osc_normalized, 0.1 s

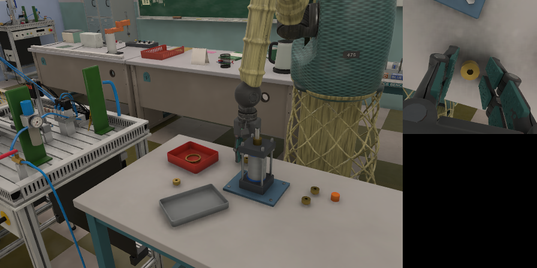R 559 -369 23, 0 -1 -100, -30 -95 1, 41. Base. Camera 1600 -281 607, -88 -21 -43, -21 98 -5

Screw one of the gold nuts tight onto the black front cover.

[0.001, -0.002, 0.001, 0.000, 0.000, 0.000, 0.82, 0.000, 0.000, 0.000]
